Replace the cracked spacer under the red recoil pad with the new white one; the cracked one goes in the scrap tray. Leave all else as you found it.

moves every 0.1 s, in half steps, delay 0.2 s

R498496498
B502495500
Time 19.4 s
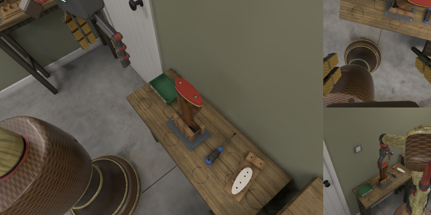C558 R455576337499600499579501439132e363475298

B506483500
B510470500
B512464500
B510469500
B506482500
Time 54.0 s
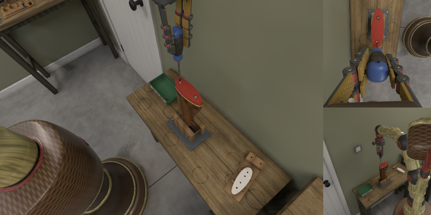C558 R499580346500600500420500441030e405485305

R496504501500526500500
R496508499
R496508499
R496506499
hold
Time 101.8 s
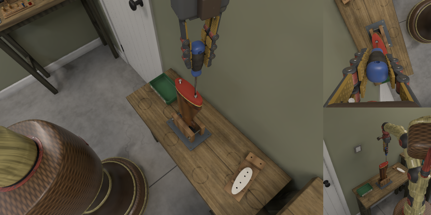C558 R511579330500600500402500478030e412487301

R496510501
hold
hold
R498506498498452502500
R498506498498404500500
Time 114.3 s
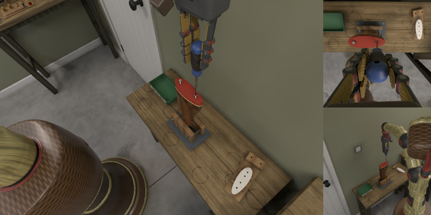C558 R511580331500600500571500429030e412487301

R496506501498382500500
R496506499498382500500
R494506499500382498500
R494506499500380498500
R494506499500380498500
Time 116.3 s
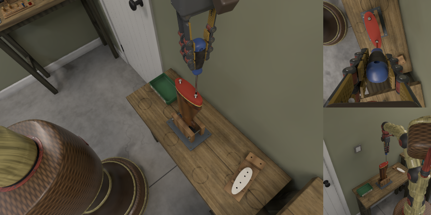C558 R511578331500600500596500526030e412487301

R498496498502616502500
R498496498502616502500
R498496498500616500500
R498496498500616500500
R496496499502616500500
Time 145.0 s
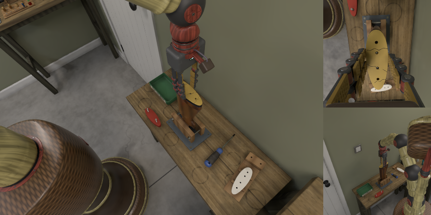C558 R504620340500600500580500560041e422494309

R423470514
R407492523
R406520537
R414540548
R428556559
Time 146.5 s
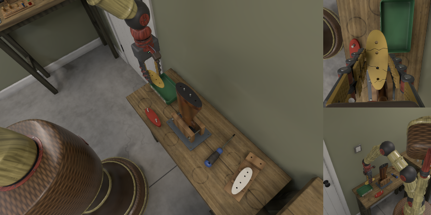C558 R470651383500600499580501560041e416502334

R521586561
R520586549
R518582537
R513564522
R508542511
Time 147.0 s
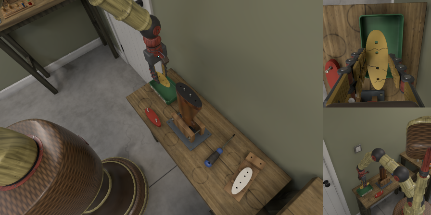C558 R475675399500600499580501560041e425523349

R505518503
hold
hold
hold
hold
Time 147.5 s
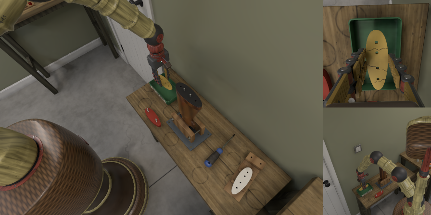C558 R476683402500600500580500560041e428532354

hold
R502496498
hold
R502496498
hold
R500496498
hold
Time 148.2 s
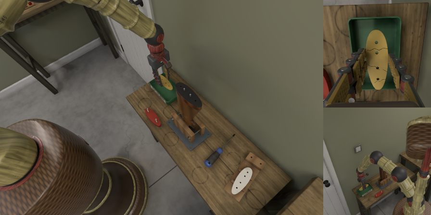C558 R477683401500600500580500560041e428532354

R499502496
R501512494
R503528493
R505544493
R502552491
R501546494502500500500
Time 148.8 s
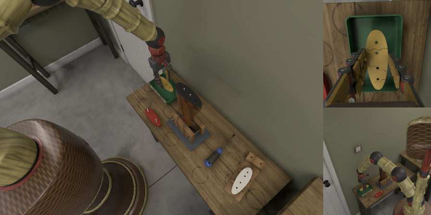C558 R478687401500600500580500560041e430535354

R500532498
R498518498
R498508498
hold
hold
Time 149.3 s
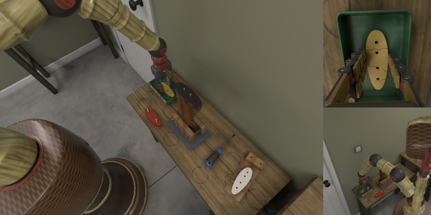C558 R478698400500600500580500560041e433543356

R500496500500500500513
hold
hold
hold
hold
hold
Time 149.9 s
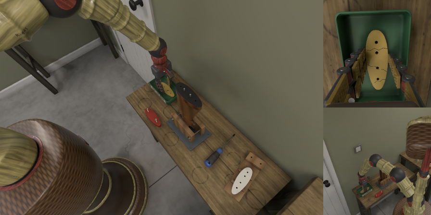C558 R478698400500600500580500560049e433543356

hold
hold
R500484498
R497468496
R497444496
R497424496500504500506
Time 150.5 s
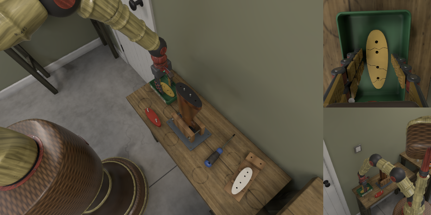C558 R478695400500600500580500560054e432541355

R499404496500508500500
R496396493500512502500
R495390487500516502500
R494388481498518500500
R492390471498520500500
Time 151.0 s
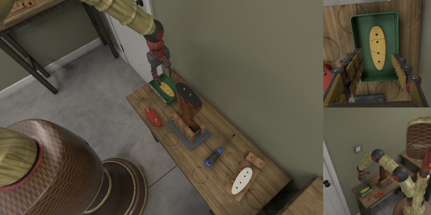C558 R478674399500600501584499555059e427527350

R491392463498520502500
R489396455500520502500
R489398447500520502500
R487406435498520500500
R487414427498520500500
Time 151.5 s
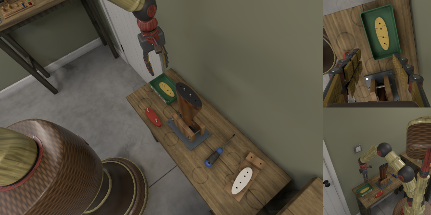C558 R475646390501600501592499539060e418507338

R489424416498520502500
R492432410498520502500
R496446401498520502500
R499458394498520500500
R504470391498520500500
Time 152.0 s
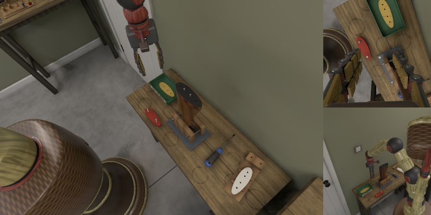C558 R473625367500600501598499520060e406489318

R510480388498520500500
R518492388498520500500
R524502389498520500500
R531514392496520501500
R538522394496520501500
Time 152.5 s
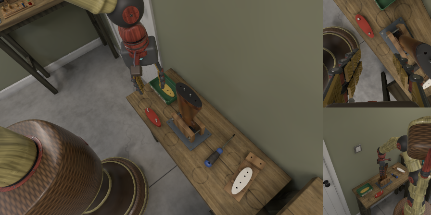C558 R475620342501600501600499503060e401484306

R545530399498520500500
R550536404498520500500
R553544410498520498500
R561546416498520498500
R564550422498520498500
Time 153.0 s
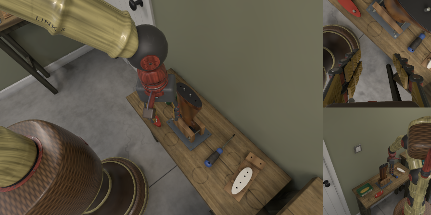C558 R488629313500600501599501483060e412488297

R567552427498520498500
R570556435498520498500
R576558440500520498500
R579560445500520498500
R581560449500520498500
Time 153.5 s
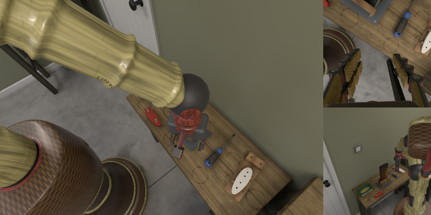C558 R507644295499600501594501466060e431501290

R583560455497520496500
R584560461497520496500
R583562467500520498500
R586564470500520498500
R587564474500520498500
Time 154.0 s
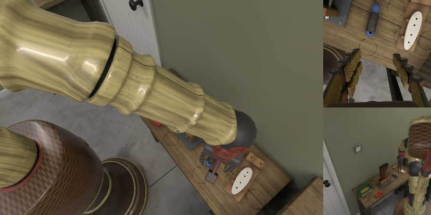C558 R526658285499600500587501451060e447516286

R588564480499518496500
R583564485499518496500
R571560490499516496500
R552546494499514496500
R530530496
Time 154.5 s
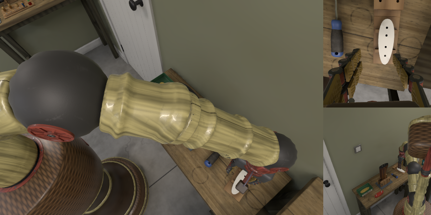C558 R551677279499600500577501436060e465546283

R512512498500504498500
hold
hold
R498498500
R498500500
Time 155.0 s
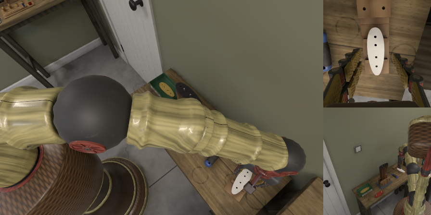C558 R555681279499600500574500432060e467552282

R498508500
R496518499
R496532499
R496542499
R496544501502502498500
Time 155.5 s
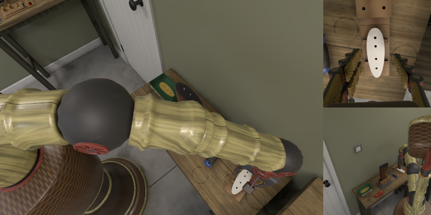C558 R555684279500600500574500433060e468554282

R496538501
R498524500
R498512500
hold
R498496498
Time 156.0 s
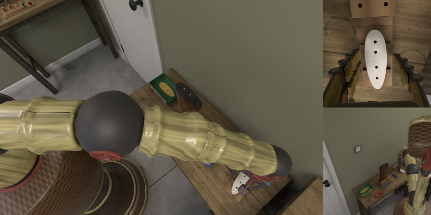C558 R555695279500600500573500432060e470562282

R496496499500500500475
hold
R498494500
hold
hold
hold
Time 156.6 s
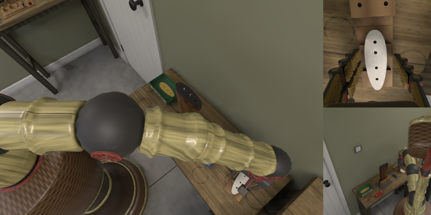C558 R555695279500600500573500432060e470563282

hold
hold
hold
hold
R498496498500500500492
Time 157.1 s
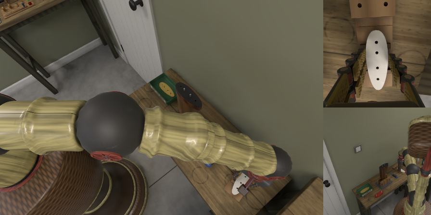C558 R555695279500600500573500432041e470563282

hold
Re509504502
R496496501
hold
hold
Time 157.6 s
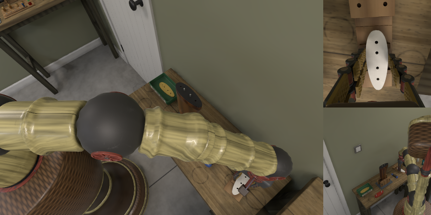C558 R555695279500600500573500432041e470563282

hold
hold
hold
R496496501
R494496501
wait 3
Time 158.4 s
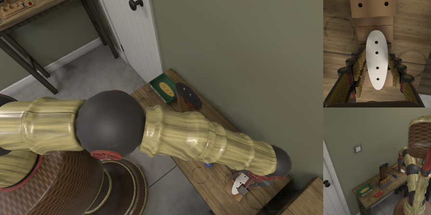C558 R555695279500600500573500432041e470562282

R498486498
R496472499500498500500
R492448500500492498500
R484426501500484500500
R474406501500472500500
R457398500498464502500
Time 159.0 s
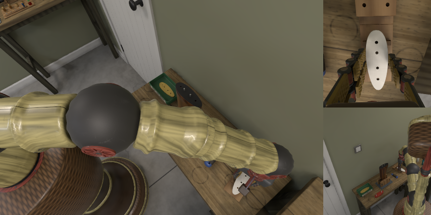C558 R554688279501600500576499435041e469557282

R444398503498460502500
R434402507500458502500
R429408512500456502500
R426408515498456502500
R423412522498456502500
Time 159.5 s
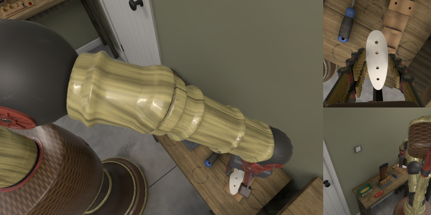C558 R540661281501600500595499468041e455526283

R424412528500456502500
R423416534500456502500
R424416540500456502500
R428418549498458502500
R434420556499458504500
